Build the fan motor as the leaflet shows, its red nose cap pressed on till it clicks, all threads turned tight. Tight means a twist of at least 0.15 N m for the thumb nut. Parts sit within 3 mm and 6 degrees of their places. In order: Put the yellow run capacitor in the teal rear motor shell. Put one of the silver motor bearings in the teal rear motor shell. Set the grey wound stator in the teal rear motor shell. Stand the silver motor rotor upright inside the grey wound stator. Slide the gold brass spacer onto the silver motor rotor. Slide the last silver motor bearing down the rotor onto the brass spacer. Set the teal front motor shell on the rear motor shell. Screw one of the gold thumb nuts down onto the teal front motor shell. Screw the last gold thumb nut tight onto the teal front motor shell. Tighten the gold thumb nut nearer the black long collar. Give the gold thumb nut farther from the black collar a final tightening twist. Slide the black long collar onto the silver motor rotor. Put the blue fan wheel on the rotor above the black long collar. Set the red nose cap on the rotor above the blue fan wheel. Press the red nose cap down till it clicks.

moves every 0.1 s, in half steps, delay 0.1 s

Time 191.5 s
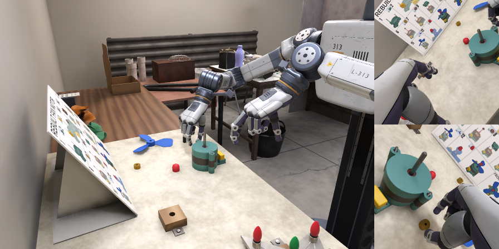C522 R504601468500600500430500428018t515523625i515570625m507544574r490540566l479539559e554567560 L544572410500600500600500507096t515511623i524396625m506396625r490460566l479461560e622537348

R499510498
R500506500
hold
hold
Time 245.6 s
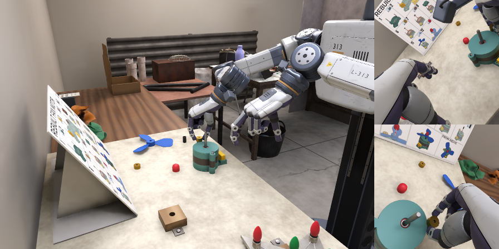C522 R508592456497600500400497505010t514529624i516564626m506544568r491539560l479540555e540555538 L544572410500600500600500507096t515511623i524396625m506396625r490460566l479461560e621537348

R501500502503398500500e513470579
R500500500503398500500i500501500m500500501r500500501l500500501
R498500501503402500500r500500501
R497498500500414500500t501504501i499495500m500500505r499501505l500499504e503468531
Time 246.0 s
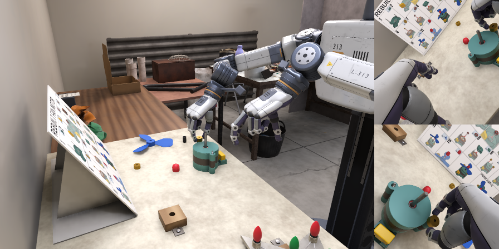C522 R508592456497600501422498438013t514527624i516565626m506544569r491539561l479540555e542550553 L544572410500600500600500507096t515511623i524396625m506396625r490460566l479461560e622537348

R499498498500442500500i499495500
R503498497499472498500t501505500i500494500
R502500499499496498500t500503499i500496499r500500501
R500500500500514500500t501508497i501491497m500500499r500500499l501501499
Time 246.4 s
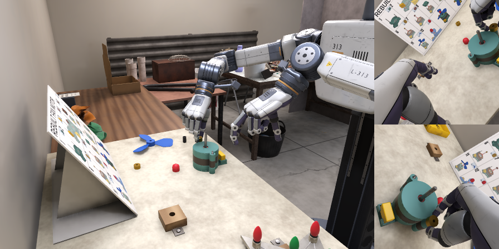C522 R508591456497600500456499410009t515529625i515563626m507544574r490540566l478539559e543546557 L544572410500600500600500507096t515511623i524396625m506396625r490460566l479461560e621537348

R500500500500534500500t502514496i502486495m500500497r500500497l501501497
R502500499497550500500t502515496i503485495
R502500499497558500500m500500497r500500497l501500497
R500500500498562501500m500500497r500500497
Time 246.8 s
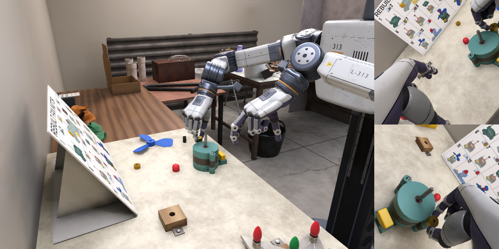C522 R508592456497600500437498422007t513530624i515562625m507544571r490540564l479540557e543547556 L544572410500600500600500507096t515511623i524396625m506396625r490460566l479461560e621537348

R500500500500562500500t505514496m500500497l500500498e491510468
R502500499499552498500t503509498i500491497m500500499
R502500499500526500500t500501500i500498500m500500501r500500501l500500501
R500494500500504500500t500498500i500502500m500500502
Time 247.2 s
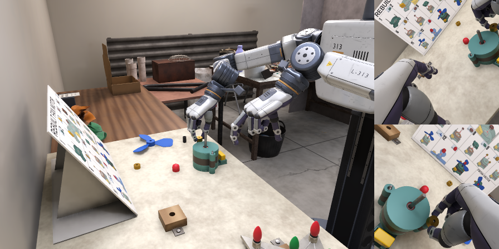C522 R508592456497600499411497455007t512531624i516562626m507544568r490540561l479540555e541550551 L544572410500600500600500507096t515511623i524396625m506396625r490460566l479461560e621537348

R501484502t501496500i501504500
R501480502501490502500t501496500r500500501
R500486500501466502500t500498500i500502500
R498496501503446500500t501499500i499502500m500500502r500500502l500500502
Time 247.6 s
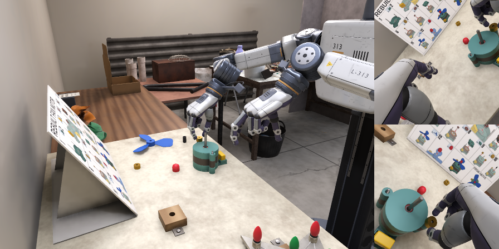C522 R508589456497600500411497454013t512527624i517566626m507544570r490540562l479540556e541549551 L544572410500600500600500507096t515511623i524396625m506396625r490460566l479461560e621537348

R498500501502438499500t502500500m500499503r500500502
R498500501500448500500m500500502r500500502
R499498498498472501500i499500500m500500502r500500502l500500502
R500500500500492500500t501500500
